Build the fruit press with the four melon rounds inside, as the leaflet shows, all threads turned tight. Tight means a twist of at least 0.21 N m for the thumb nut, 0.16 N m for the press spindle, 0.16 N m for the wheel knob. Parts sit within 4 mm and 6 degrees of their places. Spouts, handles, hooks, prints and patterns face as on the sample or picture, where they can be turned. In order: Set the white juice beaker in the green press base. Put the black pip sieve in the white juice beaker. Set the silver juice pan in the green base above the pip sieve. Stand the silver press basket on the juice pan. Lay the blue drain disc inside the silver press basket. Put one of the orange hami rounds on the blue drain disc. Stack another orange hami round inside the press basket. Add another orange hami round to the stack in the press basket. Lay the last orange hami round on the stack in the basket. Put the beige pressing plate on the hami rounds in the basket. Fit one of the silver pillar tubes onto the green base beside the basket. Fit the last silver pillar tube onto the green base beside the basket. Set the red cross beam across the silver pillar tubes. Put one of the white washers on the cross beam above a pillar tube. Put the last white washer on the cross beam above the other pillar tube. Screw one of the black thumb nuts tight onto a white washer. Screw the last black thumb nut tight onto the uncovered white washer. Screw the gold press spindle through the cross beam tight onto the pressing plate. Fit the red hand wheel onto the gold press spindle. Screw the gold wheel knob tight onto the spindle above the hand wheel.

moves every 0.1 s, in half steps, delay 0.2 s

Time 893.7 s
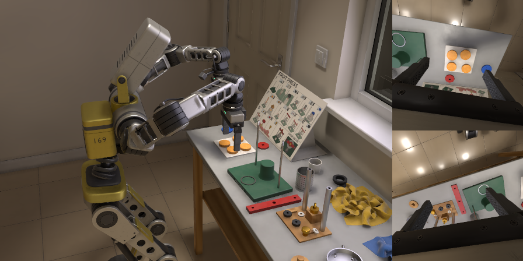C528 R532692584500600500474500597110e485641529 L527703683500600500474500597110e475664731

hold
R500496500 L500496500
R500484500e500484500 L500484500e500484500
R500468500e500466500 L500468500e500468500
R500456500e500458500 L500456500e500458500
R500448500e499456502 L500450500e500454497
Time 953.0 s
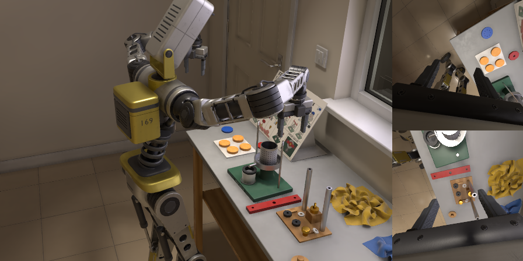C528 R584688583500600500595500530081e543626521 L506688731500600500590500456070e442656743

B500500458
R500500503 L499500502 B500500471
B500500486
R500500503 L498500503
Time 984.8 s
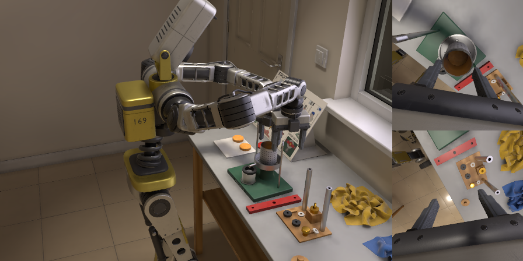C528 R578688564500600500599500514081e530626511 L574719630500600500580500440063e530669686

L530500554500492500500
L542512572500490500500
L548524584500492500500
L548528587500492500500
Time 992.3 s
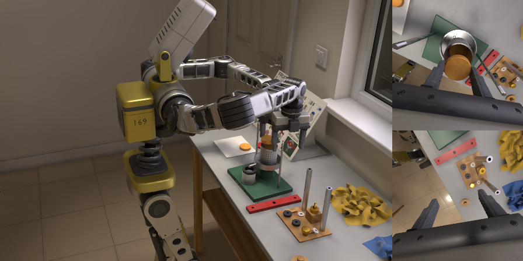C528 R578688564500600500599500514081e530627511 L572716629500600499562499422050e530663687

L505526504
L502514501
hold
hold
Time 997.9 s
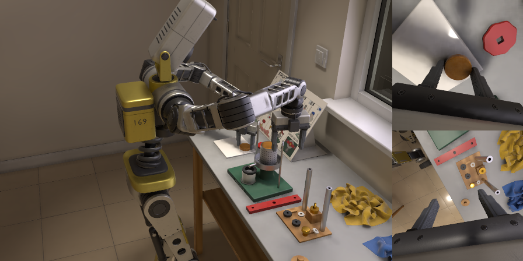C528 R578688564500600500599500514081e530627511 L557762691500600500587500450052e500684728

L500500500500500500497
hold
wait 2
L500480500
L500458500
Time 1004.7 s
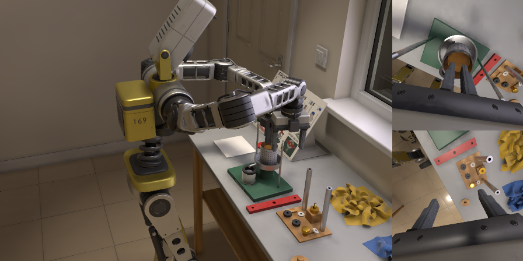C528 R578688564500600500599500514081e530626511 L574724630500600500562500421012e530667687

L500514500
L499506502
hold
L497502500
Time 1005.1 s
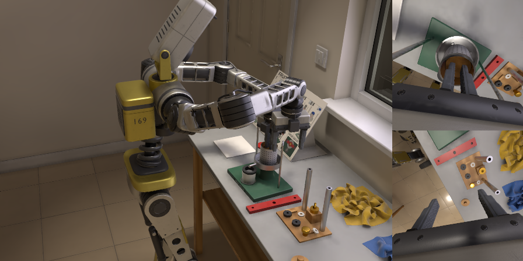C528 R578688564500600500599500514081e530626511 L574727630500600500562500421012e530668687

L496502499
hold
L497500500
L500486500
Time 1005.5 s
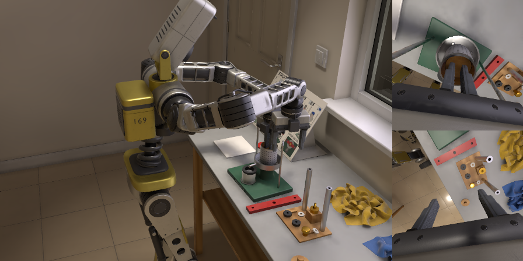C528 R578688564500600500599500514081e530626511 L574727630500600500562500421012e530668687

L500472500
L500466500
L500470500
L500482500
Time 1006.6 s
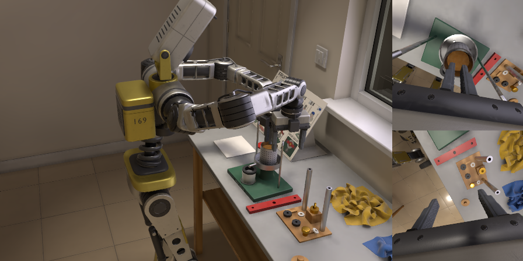C528 R578688564500600500599500514081e530626511 L574720630500600500562500421012e530665687

R508500476500510497500e486500492
R509500470500512497500e483498490
R512498462501512496500e481504486
R513500455501516496500e477506484
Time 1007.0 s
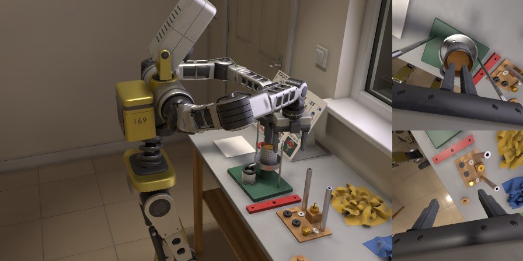C528 R579688560501600500600499509081e527626509 L574720630500600500562500421012e530665687

R512504449499518494500e476508482
R511506444499520494500e474510481
R510508438501522496500e472514480
R510512435502522497500e472516480
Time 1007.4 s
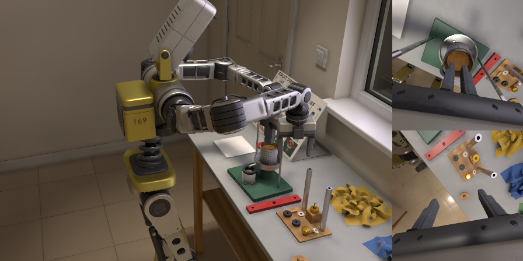C528 R582688548506600500600494494081e522629505 L574720630500600500562500421012e530665687

R505516435501522498500e472520480
R502520435501522498500e472524480
R500526438504522498500e474526481
R500532441504520498500e477530481
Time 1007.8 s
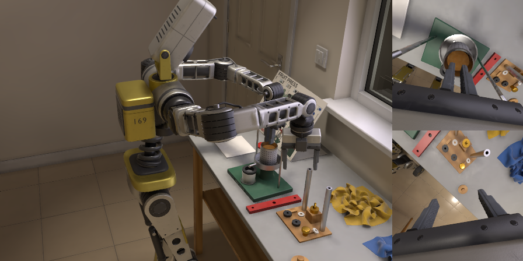C528 R583691536507600500598493479081e516633500 L574720630500600500562500421012e530665687

R497538446503520500500e481538482
R496542450503518502500e486538485
R496546458503516502500e489536487
R496548465502514504500e495538489
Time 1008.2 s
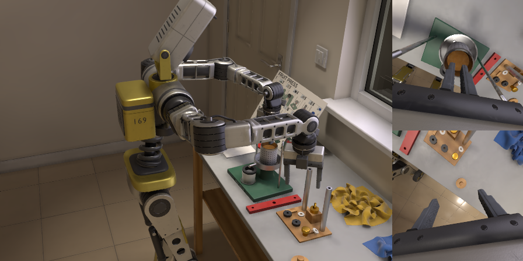C528 R583700522508600503593493463081e511641496 L574720630500600500562500421012e530665687

R497548470502512504500e499538492
R499550477502512504500e502536494
R500548483502510504500e504536495
R501546488500506503500e507532497
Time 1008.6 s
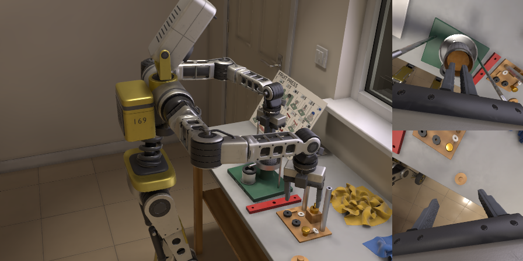C528 R583711515506600505588497453081e510649494 L574720630500600500562500421012e530665687

R501544491499504504500e508528499
R504540495e513528499
R505536496498502503500e512522501
R504532498498502503500e512514501
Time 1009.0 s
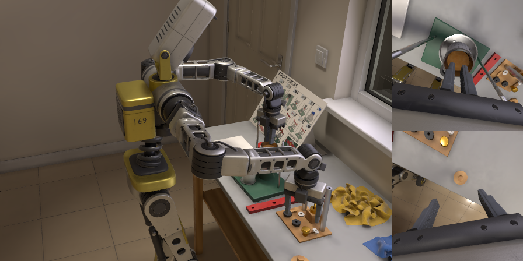C528 R583720513503600505587500450081e512656494 L574720630500600500562500421012e530665687

R504528498496500502500e513512502
R506522499496500502500e513512502
R506518499496500502500e512510501
R504514498e510508500
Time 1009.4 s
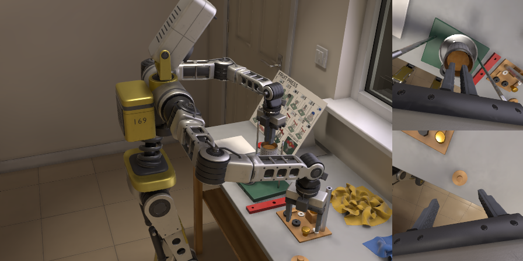C528 R584727513501600502586500450081e515659494 L574720630500600500562500421012e530665687

R503512500499500502500e507506500
R503508500
R503504500497500500500
R500502500
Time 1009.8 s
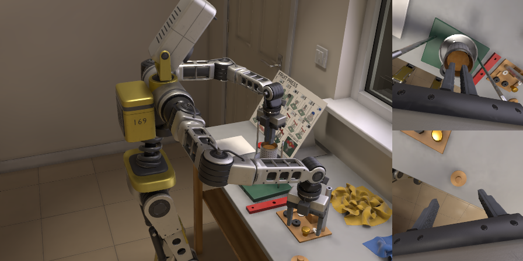C528 R585729513500600501586500450081e517660495 L574720630500600500562500421012e530665687

hold
hold
hold
R500510500500498500462 L498478503
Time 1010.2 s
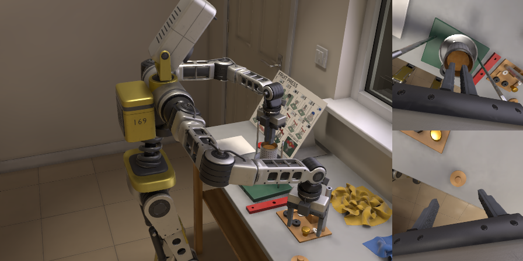C528 R585730513500600500586500450081e517660495 L574720630500600500562500421012e530665687

R500526500 L495456511
R500548500 L486436529
R502568501 L474428550
R502576501 L463432569
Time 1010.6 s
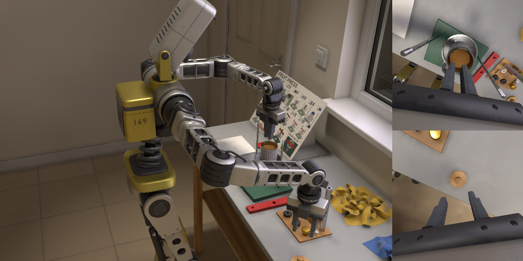C528 R585735513500600500587500451043e518661495 L572711633500600500562500421012e529661691

R500570500 L456442582
R500554500 L453452589499500502500
R500536500 L452460591
R500518500 L451468595e443480580
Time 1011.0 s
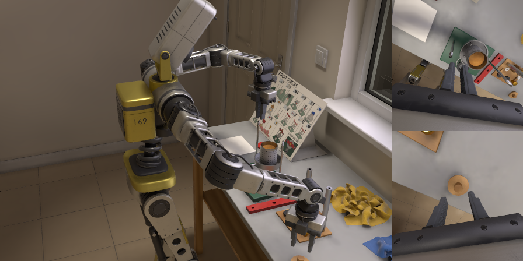C528 R585751513500600500587500451043e522664497 L562697653500600500562499421012e521655708

L450472597e430470580
L448474596
L448478596
L450480597
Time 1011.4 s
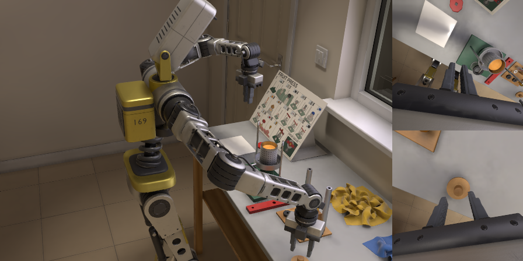C528 R585753513500600500587500451043e523665497 L552691671500600499562499421012e507651726

L450482597
L450482597
L448484596
L447486597
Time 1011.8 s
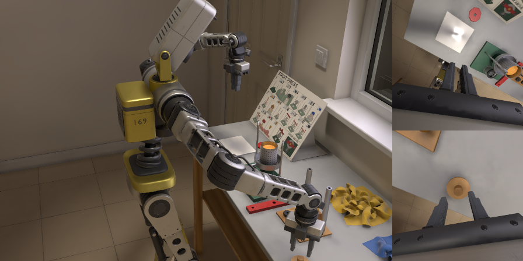C528 R585753513500600500587500451043e523665497 L539687695500600499562499421012e488652738

L449490599
L452496594
L455502586
L467512563
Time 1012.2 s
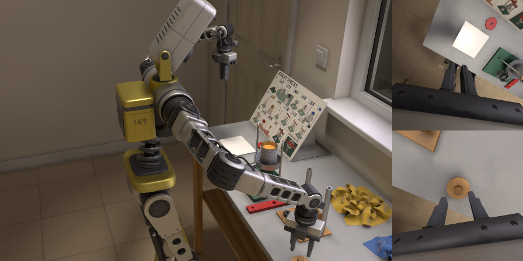C528 R585753513500600500587500451043e523665497 L529685714500600499562499421012e468655744

L480520538
L491514516
hold
L501500498
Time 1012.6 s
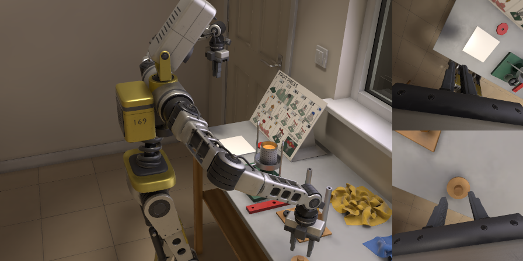C528 R585753513500600500587500451043e523665497 L524688723500600500562500421012e459657745

hold
R500502500
R502518501
R506536502
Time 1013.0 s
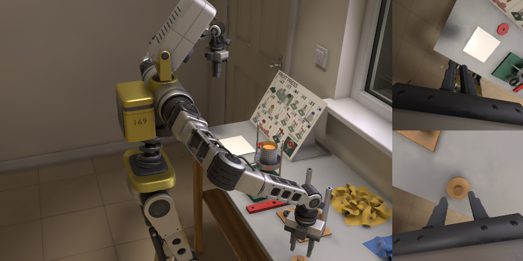C528 R585753513500600500587500451043e523665497 L524688723500600500562500421012e460657745

R506544502
R502538501
R500522500
hold
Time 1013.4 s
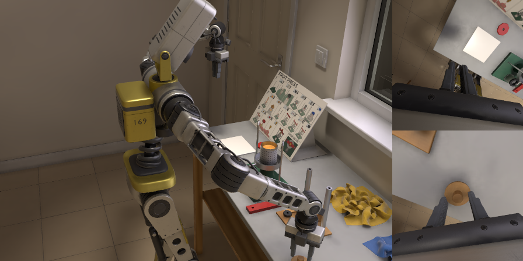C528 R586762513500600500587500450043e527668499 L524688723500600500562500421012e460657745

hold
R498500499500500500475
hold
hold
hold
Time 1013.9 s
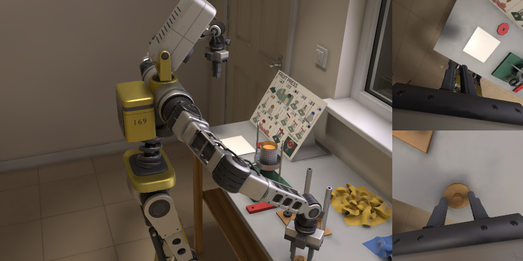C528 R586762513500600500587500450021e527668500 L524688723500600500562500421012e460657745

hold
R500500500500500500495
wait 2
R500484500
R500468507502498501500
R496458526500490500500
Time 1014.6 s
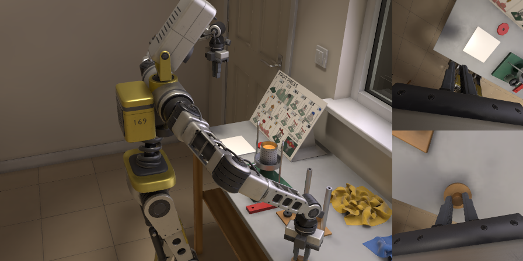C528 R586760513500600500587500451021e526668499 L524688723500600500562500421012e460657745

R491454550500482500500
R486450571500478500500
R485446586500476500500
R483446592500476500500
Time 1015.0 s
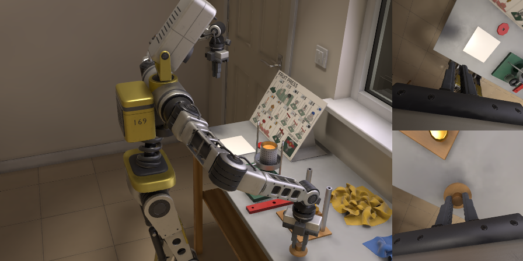C528 R584751523500600500592500461021e524665498 L524688723500600500562500421012e460657745

R483448596502474501500
R483448596502474501500
R483450596500476503500
R483452596499476502500e542506523
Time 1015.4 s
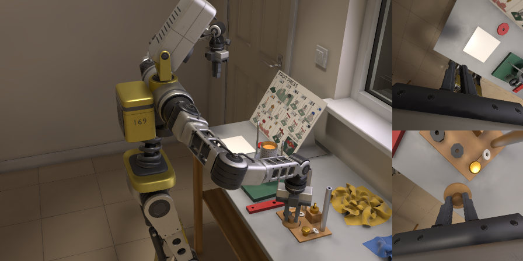C528 R580737547500600500598500482021e527665499 L524688723500600500562500421012e460657745

R483452596500474500500e548502529
R481450595500474500500
R480452596502476501500
R481452598502476501500
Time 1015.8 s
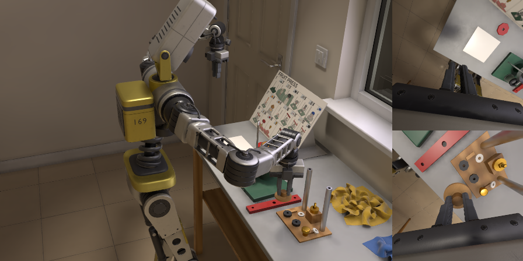C528 R576728565500600499600500499021e537666505 L524688723500600500562500421012e460656745

R484452597500474500500
R484454597500474500500
R486456598500474500500
R486460601502472501500e560488585
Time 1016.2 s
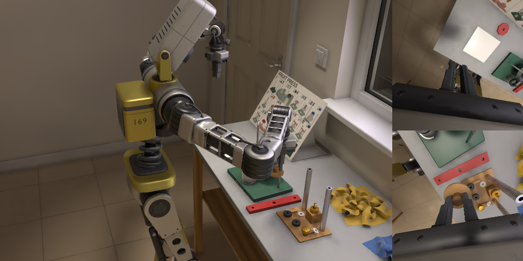C528 R572716589500600500598500521021e550668518 L524688723500600500562500421012e460657745

R490464603502472501500
R495470603500470500500
R501478604501466498500
R511500597501464498500
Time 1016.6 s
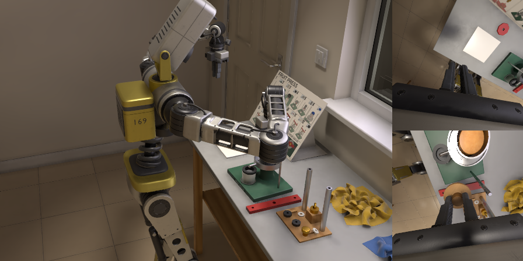C528 R570709612500600499591501542021e562665538 L524688723500600500562500421012e460657745

R524518584500468500500
R527528554502476501500
R523530526503484500500
R514520508
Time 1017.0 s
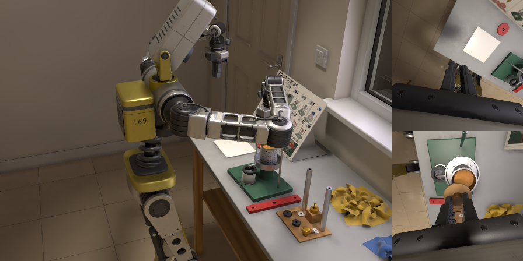C528 R574712628499600500579501561021e567666556 L524688723500600500562500421012e460657745

L500500500
hold
hold
R495516506
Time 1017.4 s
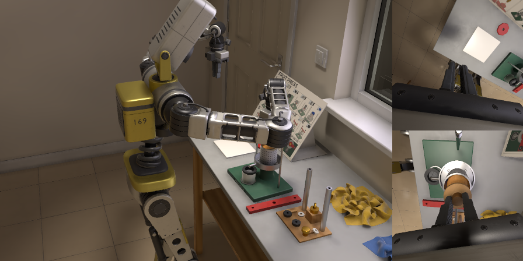C528 R575714628500600500578500562021e567667557 L524688723500600500562500421012e460657745

R491530513
R493532510
R496528505
R500524500
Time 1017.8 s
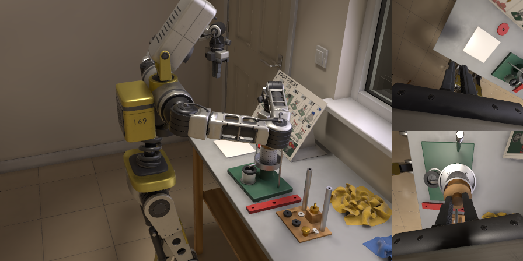C528 R574719630500600500578500562021e567670558 L524688723500600500562500421012e460657745

R500520500
R500512500
R500504500
hold
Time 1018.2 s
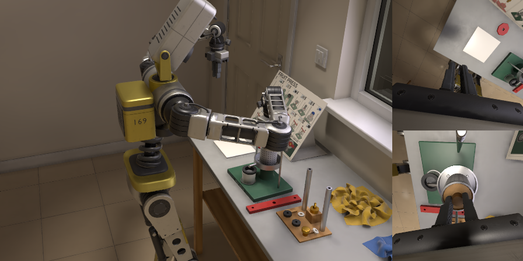C528 R574723630500600500578500562021e566672558 L524688723500600500562500421012e460657745

hold
R500500500500498500511
hold
hold
hold
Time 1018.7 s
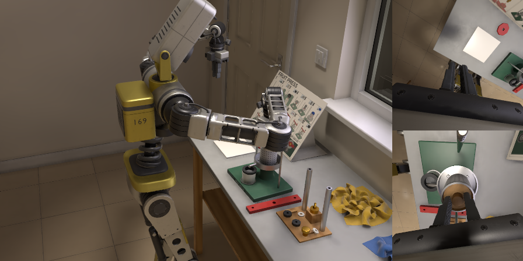C528 R574723630500600500578500563032e566672558 L524688723500600500562500421012e460657745

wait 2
R500478500
R501454498500504500510
R507432487500514500500
R515420469500524500500
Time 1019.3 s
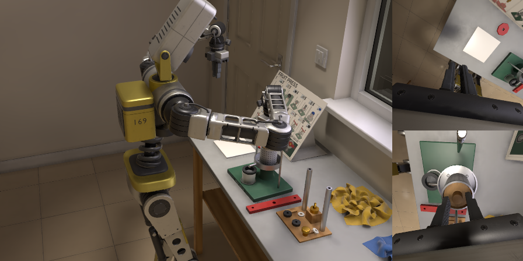C528 R574718630500600500578500562032e567669558 L524688723500600500562500421012e460657745

R525426444500530500500
R536444422499534502500
R544464408499534502500
R547480403500532500500
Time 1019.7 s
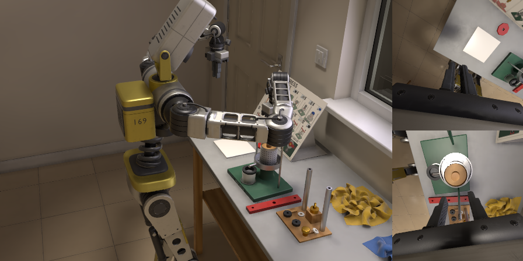C528 R581702616500600500591500541042e566663549 L524688723500600500562500421012e460657745

R547492401500528500500
R547498401500528500500
R547504401498526499500
R547508401498526499500
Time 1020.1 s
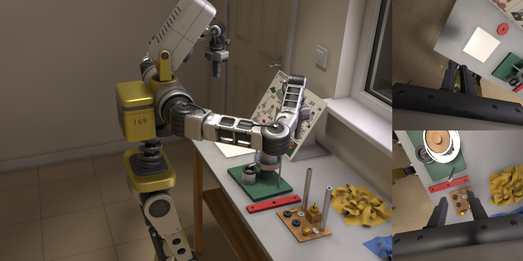C528 R592700594500600501598500519042e560662533 L524688723500600500562500421012e460657745

R546510402500526500500
R549510402500526500500e473496459
R549514402499526502500e474494464
R547518403498526499500
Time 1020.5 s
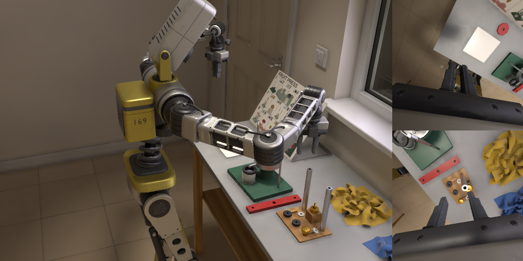C528 R601702575500600501600500502042e554662522 L524688723500600500562500421012e460657745

R544524408498528499500
R538528416500526500500
R528530441500520500500
R516530467498514499500
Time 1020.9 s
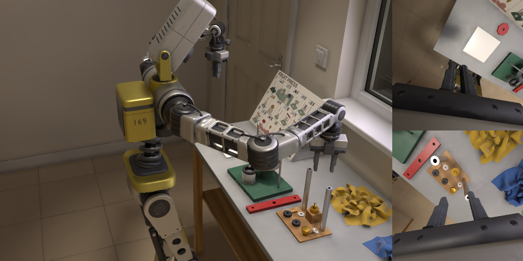C528 R610707555499600501598501482042e550663517 L524688723500600500562500421012e460657745

R508518489498508499500
R501506498
hold
hold
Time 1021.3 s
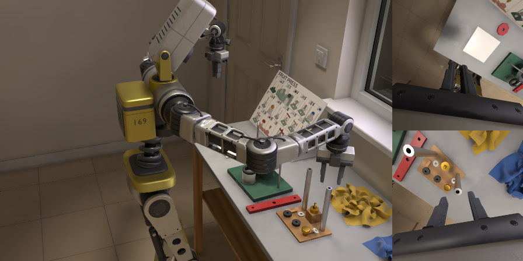C528 R613711550500600500597500475042e549664517 L524688723500600500562500421012e460657745

R500518503
R502538504
R502548504
R502550501
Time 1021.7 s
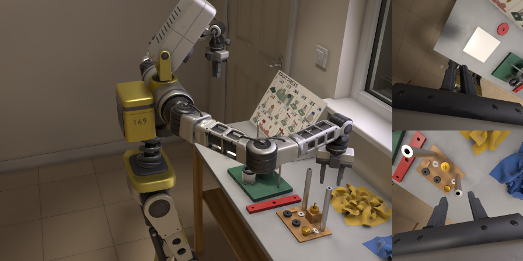C528 R613715551500600500597500475042e549665517 L524688723500600500562500421012e460657745

R500546500
R500538500
R500522500
hold
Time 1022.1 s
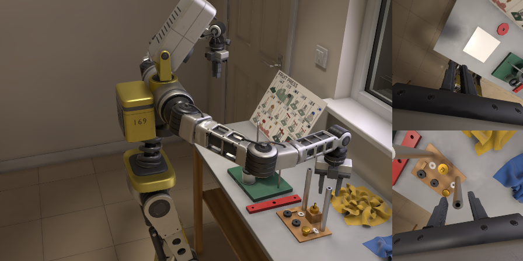C528 R613726551500600500597500475042e549668517 L524688723500600500562500421012e460657745

hold
R500500500500500500460
R500500500500500500460
R500500500500500500467
